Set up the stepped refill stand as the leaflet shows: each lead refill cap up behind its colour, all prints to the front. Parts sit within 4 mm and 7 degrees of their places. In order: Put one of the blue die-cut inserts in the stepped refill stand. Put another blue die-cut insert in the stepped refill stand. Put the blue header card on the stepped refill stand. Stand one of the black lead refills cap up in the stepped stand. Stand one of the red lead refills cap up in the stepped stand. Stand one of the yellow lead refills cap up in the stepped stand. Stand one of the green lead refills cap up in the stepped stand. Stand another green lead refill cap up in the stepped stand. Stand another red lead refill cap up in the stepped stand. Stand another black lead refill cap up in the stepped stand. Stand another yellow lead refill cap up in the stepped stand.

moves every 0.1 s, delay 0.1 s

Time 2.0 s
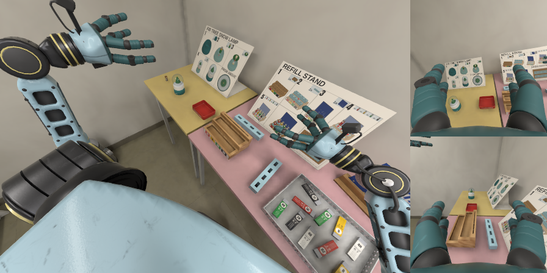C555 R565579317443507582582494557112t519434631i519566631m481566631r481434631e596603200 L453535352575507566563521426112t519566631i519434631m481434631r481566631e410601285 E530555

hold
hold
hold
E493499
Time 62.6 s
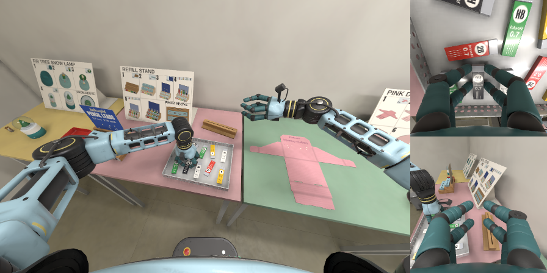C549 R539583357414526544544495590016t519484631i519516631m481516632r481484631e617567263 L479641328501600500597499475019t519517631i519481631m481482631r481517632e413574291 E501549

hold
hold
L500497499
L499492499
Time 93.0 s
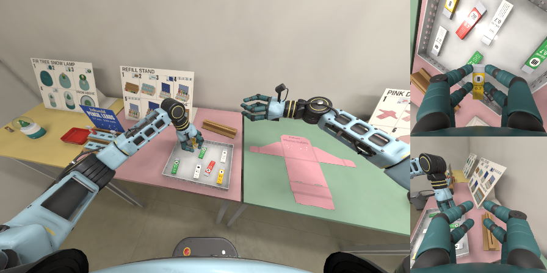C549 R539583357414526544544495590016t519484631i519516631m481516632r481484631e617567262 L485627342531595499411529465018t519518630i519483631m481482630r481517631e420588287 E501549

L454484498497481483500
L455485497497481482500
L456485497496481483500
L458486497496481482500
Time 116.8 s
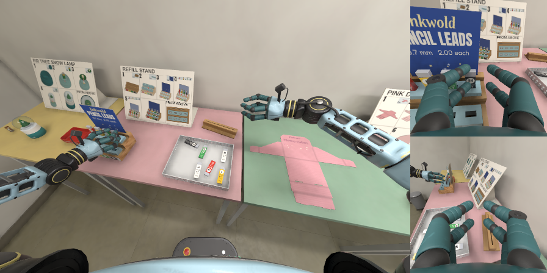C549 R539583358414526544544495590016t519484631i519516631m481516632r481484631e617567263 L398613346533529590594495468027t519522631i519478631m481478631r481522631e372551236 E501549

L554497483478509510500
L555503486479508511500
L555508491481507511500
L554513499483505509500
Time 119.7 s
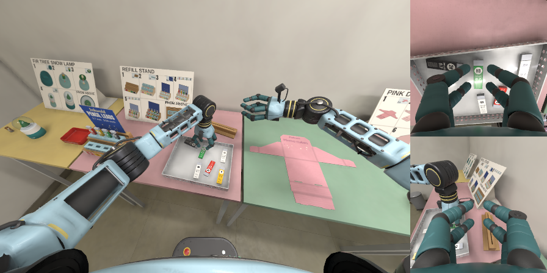C549 R539583357414526544544495590016t519484631i519516631m481516632r481484631e617567262 L498632348500600500594500466027t519522631i519478631m481478631r481522631e445582293 E501549

L498519497
L499520498
L499517498
L499512499
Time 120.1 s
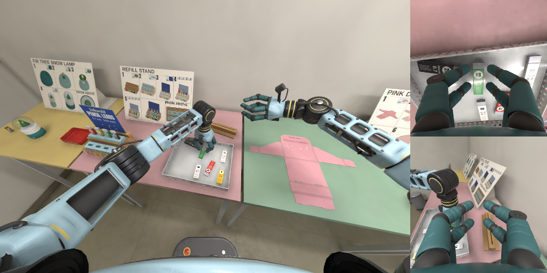C549 R539583357414526544544495590016t519484631i519516631m481516632r481484631e617567262 L498638348500600500594500466027t519522631i519478631m481478631r481522631e445584292 E501549

L499508499
hold
hold
hold
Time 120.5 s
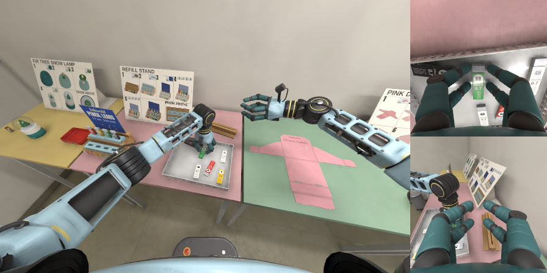C549 R539583357414526544544495590016t519484631i519516631m481516632r481484631e617567263 L498641348500600500594500466027t519522631i519478631m481478631r481522631e445585292 E501549

Lt500495500i500506500m500505500r500495500
hold
Lr500495500
Lt500496500i500505500m500504500r500495500
Lt500498499i500505498m500503499r500496498
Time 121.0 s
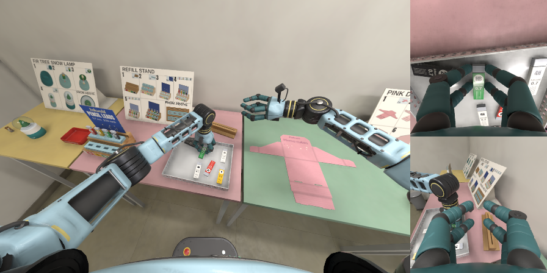C549 R539583357414526544544495590016t519484631i519516631m481516632r481484631e617567263 L498641348500600500594500466020t519518631i519482632m481482631r481518631e446585292 E501549

Lt500495498i500510496m500508497r500491497
hold
Li500508497
Lr500493498
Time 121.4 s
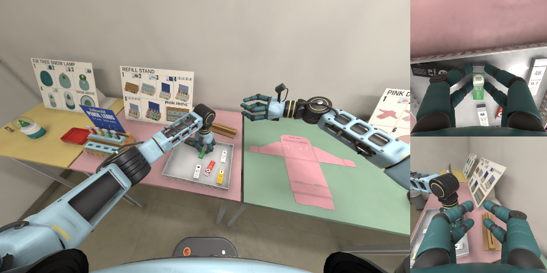C549 R539583357414526544544495590016t519484631i519516631m481516632r481484631e617567263 L498641348500600500594500466018t519517631i519483631m481483631r481517631e445585292 E501549

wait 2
L498496499501499500500
L498492499
L494486500503498498500
L490483501506496496500
L482484503510492494500
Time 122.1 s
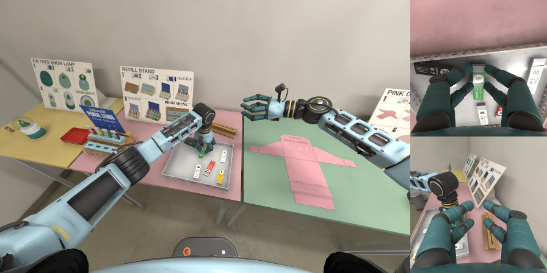C549 R539583357414526544544495590016t519484631i519516631m481516632r481484631e617567262 L498639348500600501594500466018t519517631i519483631m481483631r481517631e444585291 E501549

L475485505513489492500e458511491
L468486505516487490500e451513487
L464485505517486490500
L460484503518486490500
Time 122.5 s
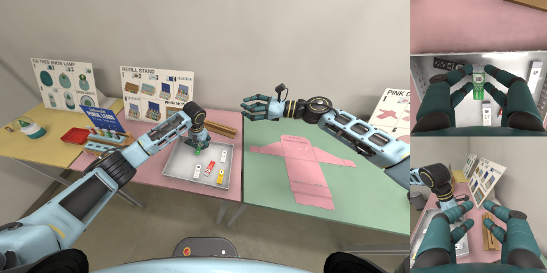C549 R539583357414526544544495590016t519484631i519516631m481516632r481484631e617567262 L491634350507599515597496476018t519517631i519483631m481483631r481517631e432589289 E501549

L458482502519485491500
L456481500520485492500
L454480499520486492500
L452480496520486492500
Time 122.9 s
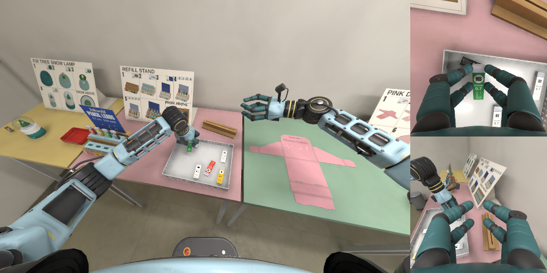C549 R539583357414526544544495590016t519484631i519516631m481516632r481484631e617567262 L479628352513592536599489491018t519517631i519483631m481483631r481517631e416593281 E501549

L451480494521487492500e451498461
L449482490521488492500e450494456
L447485488522489492500e449489450
L443491484521490491500e452488441
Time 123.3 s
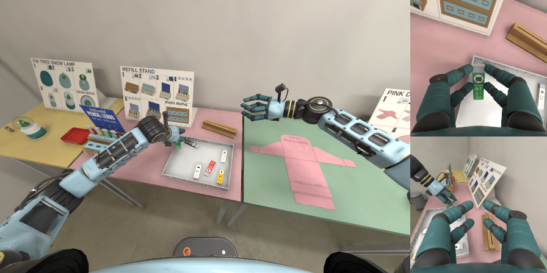C549 R539583357414526544544495590016t519484631i519516631m481516632r481484631e617567263 L464622351514580558598481502018t519517631i519483631m481483631r481517631e400593269 E501549

L439496482520491491500e458489432
L435500479518492492500e464488427
L432501478517494494500e472485426
L431498478515495498500e480483429
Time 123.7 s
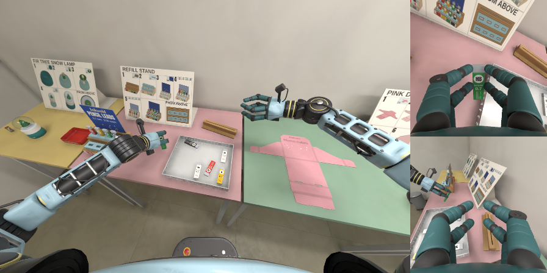C549 R539583357414526544544495590016t519484631i519516631m481516632r481484631e617567263 L445620346514564576595470507018t519517631i519483631m481483631r481517631e385590248 E501549

L432492480514497501500e489486432
L434486484515500506500e498491439
L435483489516503510500e500490448
L436485496517507513500e497482463
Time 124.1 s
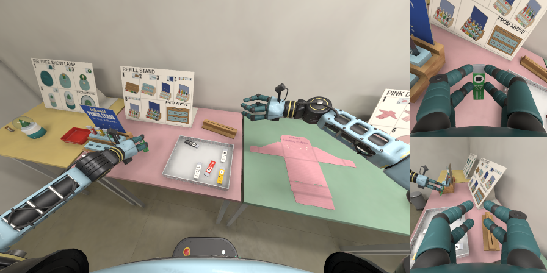C549 R539583358414526544544495590016t519484631i519516631m481516632r481484631e617567263 L425617341513551585594467505018t519517631i519483631m481483631r481517631e380584227 E501549

L438490501517509514500
L438497505517511514500
L437503506518511514500
L436507505518511514500
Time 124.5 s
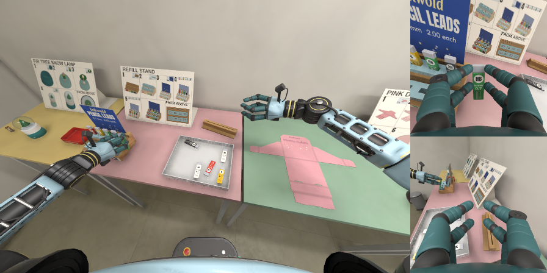C549 R539583358414526544544495590016t519484631i519516631m481516632r481484631e617567263 L405614341516536592598480491018t519517631i519483631m481483631r481517631e378577218 E501549

L438509501518509514500e497496507
L448508498514507512500e500504505
L462506496511504509500e502508503
L478503496e502506502
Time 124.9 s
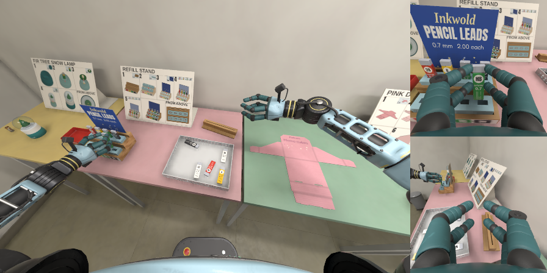C549 R539583358414526544544495590016t519484631i519516631m481516632r481484631e617567263 L386616342523522595597498477018t519517631i519483631m481483631r481517631e376573219 E501549

hold
hold
hold
hold
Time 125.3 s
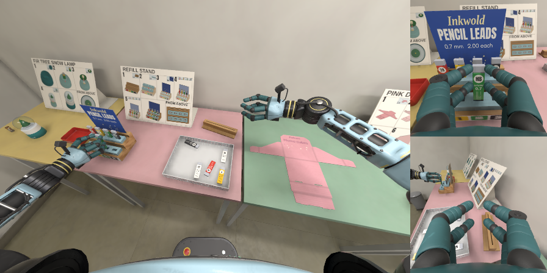C549 R539583358414526544544495590016t519484631i519516631m481516632r481484631e617567263 L381617341523518596597504476018t519517631i519483631m481483631r481517631e377575220 E501549

L500501500500500501500
L500503501i500507498r500492497
L501505501
L501505502
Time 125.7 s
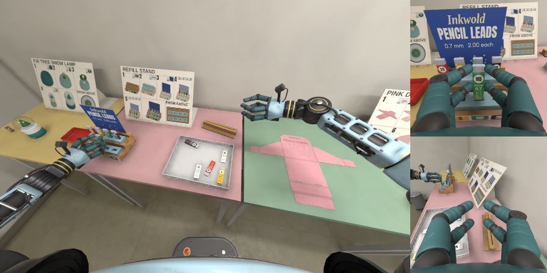C549 R539583358414526544544495590016t519484631i519516631m481516632r481484631e617567263 L380618342523518596597504476018t519517631i519483631m481483631r481517631e377575220 E501549

L502505501
L501505501501499500500
L500506498504499498500
L499507496507499497500
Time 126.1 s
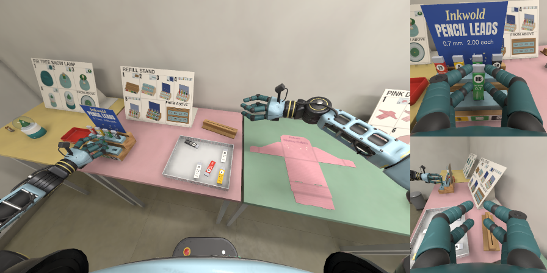C549 R539583358414526544544495590016t519484631i519516631m481516632r481484631e617567263 L381620342523517596597504476018t519517631i519483631m481483631r481517631e377576221 E501549

L498509494510500495500
L497512493511500495500
L498513493510500495500
L499514495508500496500
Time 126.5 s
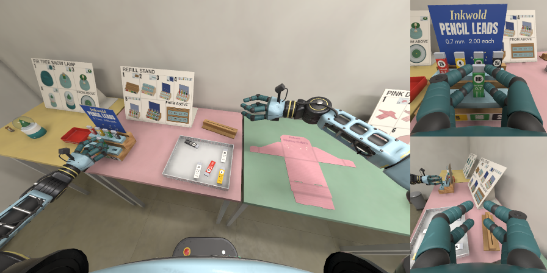C549 R539583358414526544544495590016t519484631i519516631m481516632r481484631e617567263 L380623341523506597597502477018t519517631i519483631m481483631r481517631e380583221 E501549

L500511496
L500509498
hold
hold
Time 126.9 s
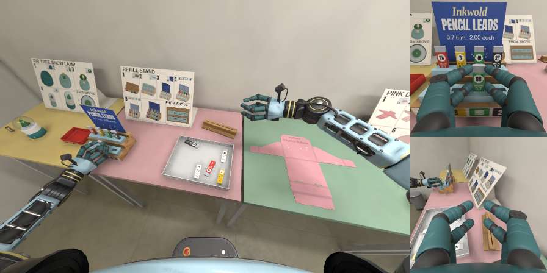C549 R539583358414526544544495590016t519484631i519516631m481516632r481484631e617567263 L380626340523500597597500477018t519517631i519483631m481483631r481517631e383589221 E501549

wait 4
L500499498
hold
hold
L500499499
hold
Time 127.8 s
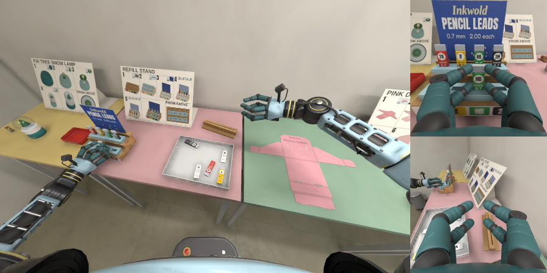C549 R539583358414526544544495590016t519484631i519516631m481516632r481484631e617567263 L380626340523500597597500477018t519517631i519483631m481483631r481517631e384589222 E501549

hold
Lt500498499i500504499m500504499r500496499
L500499498t500499500i500499500m500499500r500499500
Lt500502500i500498500m500498500r500502500
Lt500504500i500496500m500496500r500503500
hold
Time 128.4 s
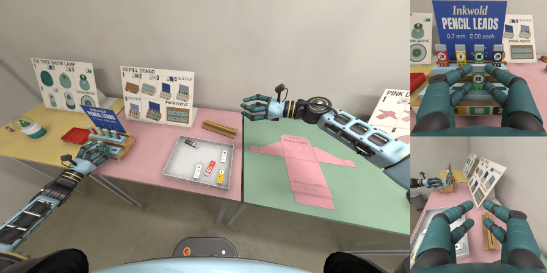C549 R539583358414526544544495590016t519484631i519516631m481516632r481484631e617567263 L379626340523500597597500477021t519518631i519481631m481481631r481519631e383589221 E501549

Lt500502500i500498500m500498500r500502500
Lt500501500r500502500
Li500499500m500499500
L500499498
L499499495t500501500
L502498491501502500500
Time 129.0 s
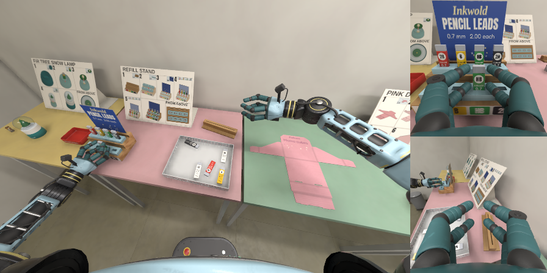C549 R539583358414526544544495590016t519484631i519516631m481516632r481484631e617567263 L379626340523500597597500477027t519521631i519478631m481479631r481521631e383589221 E501549

L507497487503504501500
L517495485505508503500
L528492486507513505500
L538491487508518506500
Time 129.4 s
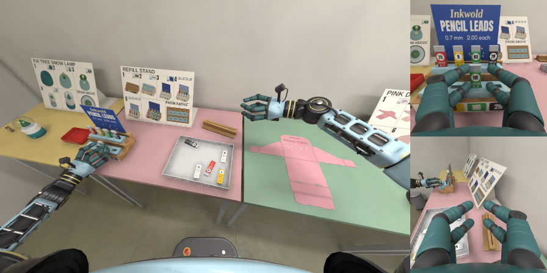C549 R539583358414526544544495590016t519484631i519516631m481516632r481484631e617567263 L381626337527498596596502473028t519522631i519478631m481478631r481522631e383588219 E501549

L546491489509521507500
L550493491509523508500
L552495492508524509500
L553498494507524510500
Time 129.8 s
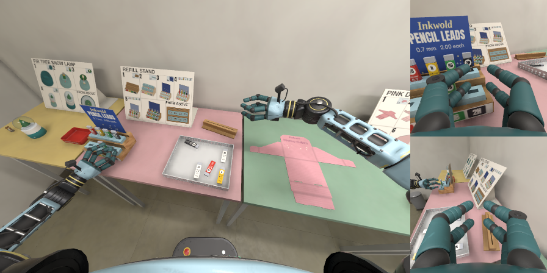C549 R539583358414526544544495590016t519484631i519516631m481516632r481484631e617567263 L395623333546493589589512455028t519522631i519478631m481478631r481522631e382587221 E501549

L554500496507524511500
L554501499506523512500
L553503502506523513500
L552503505506522515500
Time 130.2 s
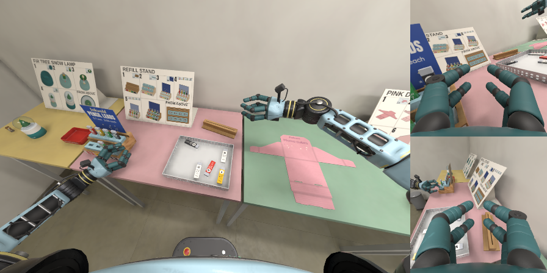C549 R539583358414526544544495590016t519484631i519516631m481516632r481484631e617567263 L412623332567493574573525436028t519522631i519478631m481478631r481522631e381586226 E501549

L551504508506521516500
L551503510506520517500
L549502512506519518500
L547500513506519518500
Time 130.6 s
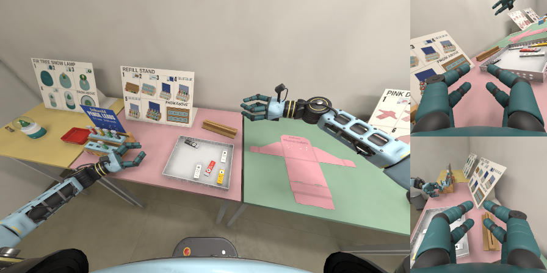C549 R539583358414526544544495590016t519484631i519516631m481516632r481484631e617567263 L429625334583500556551540424028t519522631i519478631m481478631r481522631e382588235 E501549

L545499514506518519500
L544497513507518519500e509502534
L543496513507517519500e510501534
L543494511508517519500e510499534
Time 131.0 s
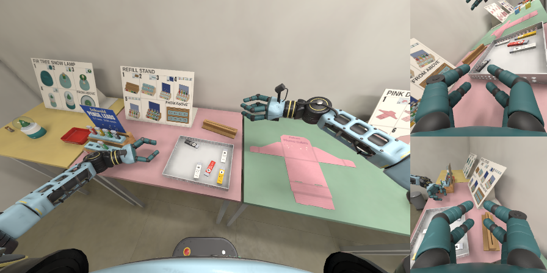C549 R539583357414526544544495590016t519484631i519516631m481516632r481484631e617567263 L444625338591514539526553419028t519522631i519478631m481478631r481522631e384588246 E501549

L542492509507517519500e510497534
L541491507507517519500
L541490504507517519500
L541491501507518519500
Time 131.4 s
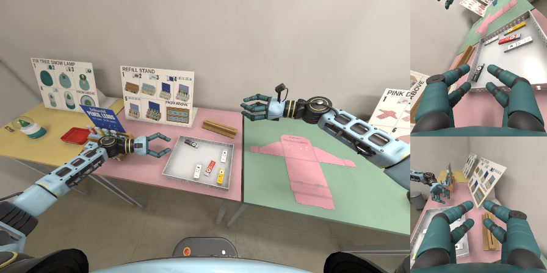C549 R539583357414526544544495590016t519484631i519516631m481516632r481484631e617567263 L458623341593530523499562422028t519522631i519478631m481478631r481522631e387588256 E501549

L541491497507518518500
L539491494506518518500
L539492491505518518500
L537493488505518519500
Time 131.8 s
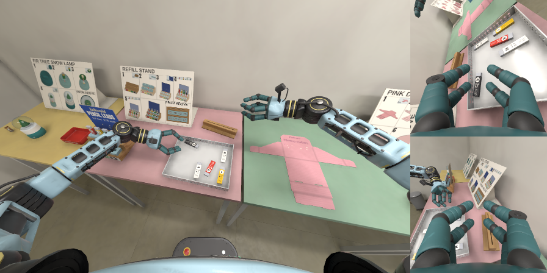C549 R539583357414526544544495590016t519484631i519516631m481516632r481484631e617567263 L471621340588547508472565429028t519522631i519478631m481478631r481522631e391585266 E501549

L536494485505518519500
L534495483506517519500
L532497482506517518500
L530499481506517518500
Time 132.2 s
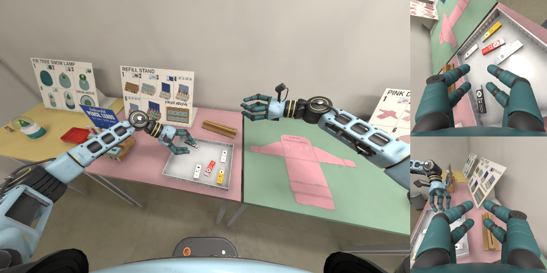C549 R539583357414526544544495590016t519484631i519516631m481516632r481484631e617567263 L482620336577564495446560441028t519522631i519478631m481478631r481522631e396582275 E501549

L528500480507518518500
L526501479507518518500
L524502480508518518500
L521504480509518517500
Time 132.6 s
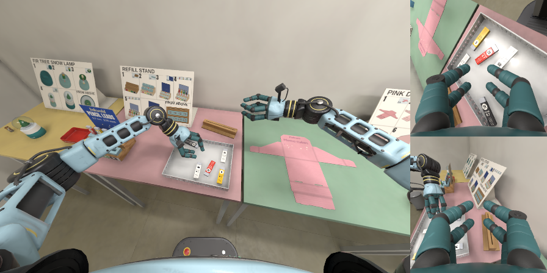C549 R539583357414526544544495590016t519484631i519516631m481516632r481484631e617567263 L491620330561578486425551458028t519522631i519478631m481478631r481522631e403579283 E501549

L519505481510518516500
L517506482510518515500
L515506484510519514500
L513507486510520514500
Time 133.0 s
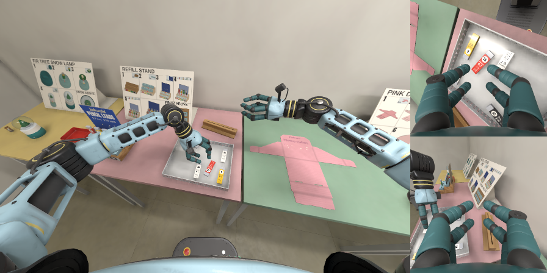C549 R539583357414526544544495590016t519484631i519516631m481516632r481484631e617567263 L497622324543589485410539479028t519522631i519478631m481478631r481522631e411576289 E501549

L512508487510520513500
L510509488510520513500
L508510489510521512500
L506510490510521511500
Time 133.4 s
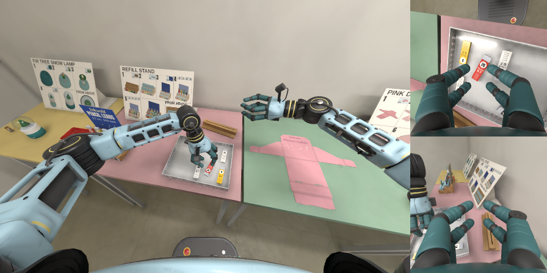C549 R539583357414526544544495590016t519484631i519516631m481516632r481484631e617567262 L501625320526596487404526503028t519522631i519478631m481478631r481522631e418574293 E501549

L505510492510522511500
L503510493509521511500
L502510495509520511500
L501508496507518509500
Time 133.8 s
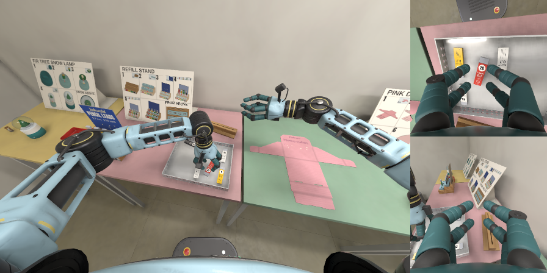C549 R539583357414526544544495590016t519484631i519516631m481516632r481484631e617567263 L503629318511599494405512528028t519522631i519478631m481478631r481522631e424573295 E501549

L500506498506514507500
L499504498504509505500
L499502498502505503500
hold
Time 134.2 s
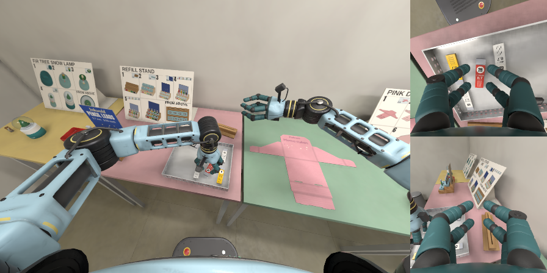C549 R539583357414526544544495590016t519484631i519516631m481516632r481484631e617567263 L503631317501600499410502544028t519522631i519478631m481478631r481522631e428571297 E501549

hold
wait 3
L498499499
hold
L498500499
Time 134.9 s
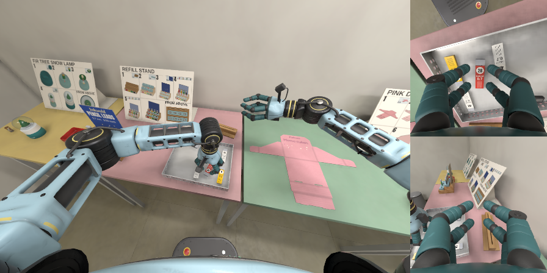C549 R539583357414526544544495590016t519484631i519516631m481516632r481484631e617567263 L503631317500600500411500546028t519522631i519478631m481478631r481522631e429571297 E501549

hold
hold
L499504500
L499509501500501500500
L499515501
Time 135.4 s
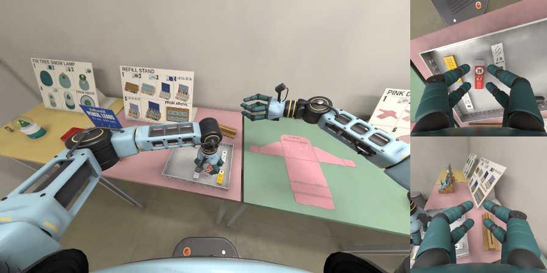C549 R539583357414526544544495590016t519484631i519516631m481516632r481484631e617567263 L503632317500600500411500546028t519522631i519478631m481478631r481522631e429571297 E501549

L499519501
L499520500
L499518499
L499513499
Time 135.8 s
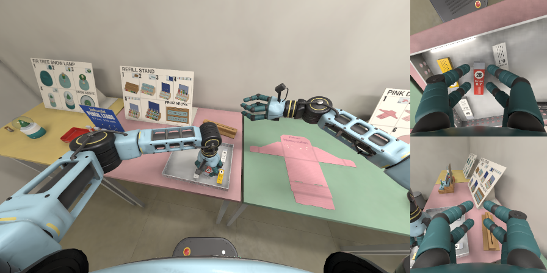C549 R539583357414526544544495590016t519484631i519516631m481516632r481484631e617567263 L503638318500600500412500547028t519522631i519478631m481478631r481522631e429574296 E501549

L499508499
hold
hold
Lt500496500i500505500m500504500r500495500
hold
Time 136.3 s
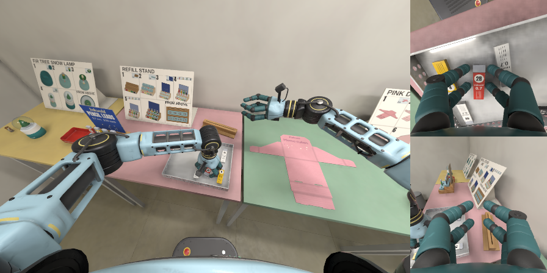C549 R539583357414526544544495590016t519484631i519516631m481516632r481484631e617567263 L503641318500600500412500547028t519522631i519478631m481478631r481522631e430575296 E501549

Li500505500m500504500
Lt500496500i500505500m500504500r500495500
Lt500496500i500505500m500504500
Lt500501500i500502499m500501500r500498499
Lt500498499i500507498m500506498r500493498
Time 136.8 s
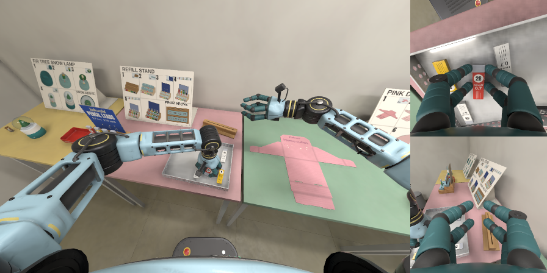C549 R539583357414526544544495590016t519484631i519516631m481516632r481484631e617567263 L503641318500600500412500547019t519517631i519482632m481482631r481518631e430575296 E501549

Lt500496499i500509497m500508497r500491497
Lt500495498r500492497
hold
hold
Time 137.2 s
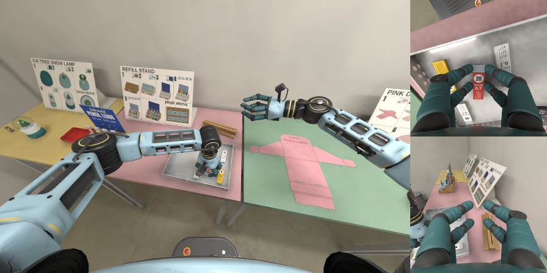C549 R539583357414526544544495590016t519484631i519516631m481516632r481484631e617567263 L503641318500600500412500547018t519518631i519483631m481483631r481517631e430575296 E501549

L499496499t500496499
L498492499
L496485502499498497500
L492480505497496495500
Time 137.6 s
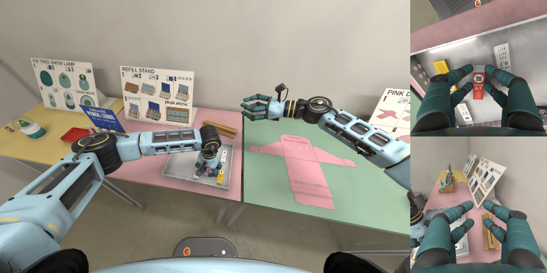C549 R539583357414526544544495590016t519484631i519516631m481516632r481484631e617567263 L502640318500600500412500547018t519518630i519483631m481483631r481517631e430575296 E501549

L486477511495492491500
L481476515493488487500
L477476520492486484500
L475475522492484482500
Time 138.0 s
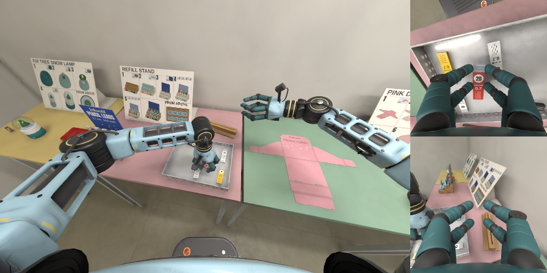C549 R539583357414526544544495590016t519484631i519516631m481516632r481484631e617567263 L499633321508600496409509540018t519518631i519483631m481483631r481517631e423573295 E501549

L474474523492484482500
L473473523493484481500
L472472524494484481500
L471472524495484480500
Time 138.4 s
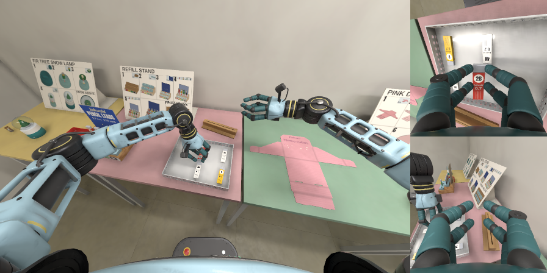C549 R539583357414526544544495590016t519484631i519516631m481516632r481484631e617567262 L492625328529595490407530522018t519517631i519483631m481483631r481517631e412573291 E501549

L470471524495484480500
L470472523495484480500
L470473522495484480500
L470474521495484480500
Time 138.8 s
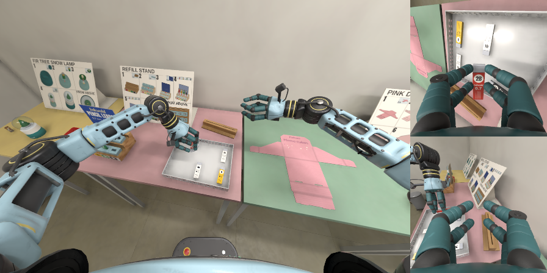C549 R539583357414526544544495590016t519484631i519516631m481516632r481484631e617567262 L484616336550586492414551504018t519517631i519483631m481483631r481517631e402573285 E501549

L470476519495485480500
L469478518495485480500
L468481516494485479500
L468485514494485479500
